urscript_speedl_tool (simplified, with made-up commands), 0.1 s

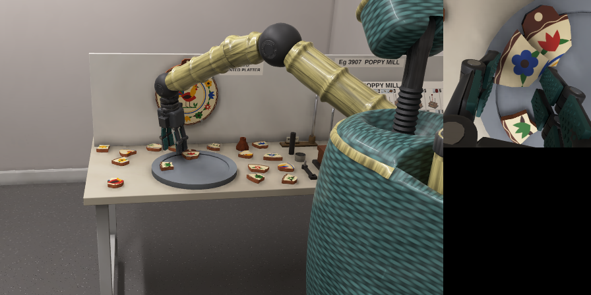R -141 644 1650, 10 98 14, 81 0 -59, 50. Base. Camera 711, 1 36 93, 100 -4 0

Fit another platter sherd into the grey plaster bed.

speedl(in_tool([-0.022, 0.011, 0.041, -0.03, 0.01, 0.06]), a=5)
rq_move(158)
set_base([0.000, 0.000, 0.00])
